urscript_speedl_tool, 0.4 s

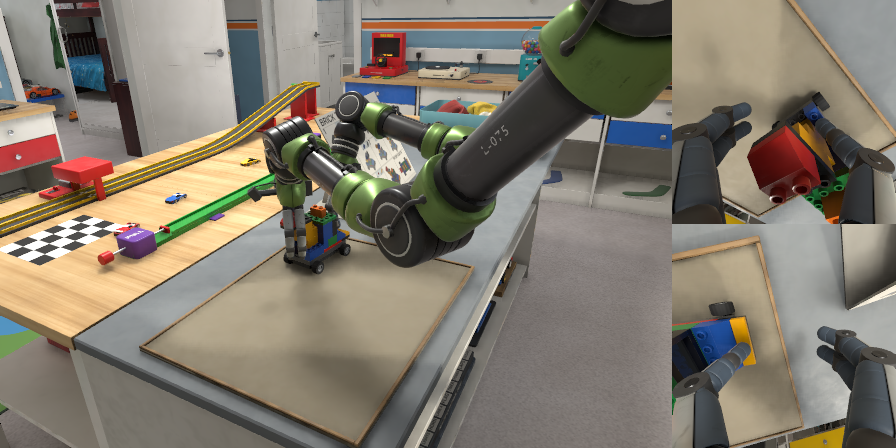R 16 458 1067, 9 99 10, 59 -13 79, 74, tips 0 -46 146, 12 44 146, -12 44 147. L -97 453 909, 1 100 -6, -14 6 99, 71, tips 0 44 145, 12 -43 146, -12 -44 146. Base. Camera 533, -1 41 91, 100 3 0

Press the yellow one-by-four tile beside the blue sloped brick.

speedl(in_tool([-0.002, 0.004, -0.015, 0.00, 0.00, 0.00]), a=5) # right
rq_move(108) # right
set_thumb([0.000, 0.003, 0.000]) # right
set_index([0.000, 0.000, 0.000]) # right
set_middle([0.000, 0.000, 0.000]) # right
speedl(in_tool([0.000, 0.000, 0.000, 0.00, 0.00, 0.00]), a=5) # left
rq_move(110) # left
set_thumb([0.000, 0.000, 0.000]) # left
set_index([0.000, 0.000, 0.000]) # left
set_middle([0.000, 0.000, 0.000]) # left
set_base([0.000, 0.000, 0.000])
